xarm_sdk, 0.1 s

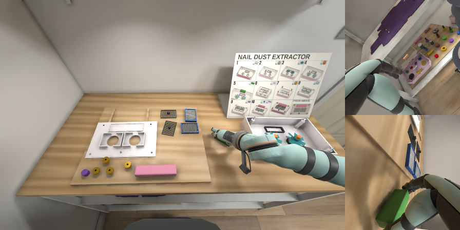R 465 -219 825, 42 -32 -85, 61 79 0, 81, tips 13 -9 104, 18 88 105, 4 87 105. L 70 331 469, 0 0 -100, -100 0 0, 81, tips 13 10 103, 18 -89 104, 3 -89 105. Base. Head 0 38. Camera 174 0 1309, 66 0 -75, 0 -100 0
right.set_servo_cartesian([465.1, -219.5, 824.6, 179.7, 31.5, 142.4])
right.set_gripper_position(850)
right.move_thumb(12.8, -9.2, 103.5)
right.move_index(17.6, 87.6, 104.7)
right.move_middle(3.9, 87.4, 105.3)
left.set_servo_cartesian([70.0, 331.3, 468.9, 179.8, 0.1, -90.0])
left.set_gripper_position(850)
left.move_thumb(12.7, 10.3, 103.3)
left.move_index(17.8, -89.0, 104.3)
left.move_middle(3.4, -89.5, 105.3)
base.move(0.0, 0.0, 0.0)
head.move(0.0, 37.9)

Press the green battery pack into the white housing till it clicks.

right.set_servo_cartesian([465.7, -220.6, 827.0, 179.7, 23.3, 142.9])
right.move_thumb(12.8, -9.3, 103.5)
right.move_index(18.4, 87.5, 104.4)
right.move_middle(3.9, 87.2, 105.2)
left.set_servo_cartesian([69.9, 331.1, 469.2, 179.8, 0.2, -90.0])
base.move(-0.1, 0.2, 0.0)
